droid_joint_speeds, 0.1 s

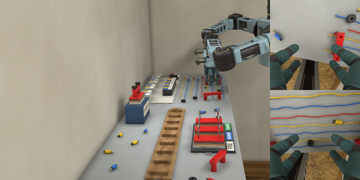R joints 108 65 -112 127 -88 81 -27, 385 -228 132, 0 0 -100, -4 -100 0, 61, tips 19 -38 131, 19 39 131, -19 38 131, -19 -39 131. L joints 72 28 -77 117 -103 100 9, 369 41 124, 0 0 -100, 23 -97 0, 61, tips 19 38 131, 19 -39 131, -19 -39 131, -19 39 131. Torso joints 740. Base. Camera 382 2085 596, 19 -95 -24, -98 -18 -6

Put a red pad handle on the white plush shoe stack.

[0.00, -0.02, 0.00, 0.00, 0.00, 0.00, 0.02, 0.46, 0.000, 0.000, 0.000, 0.000, 0.000, 0.000, 0.000, 0.000, 0.000, 0.000, 0.000, 0.000, 0.00, 0.03, 0.01, 0.02, 0.00, -0.01, -0.01, 0.45, 0.000, 0.000, 0.000, 0.000, 0.000, 0.000, 0.000, 0.000, 0.000, 0.000, 0.000, 0.000, 0.000, -0.002, -0.180, 0.00]
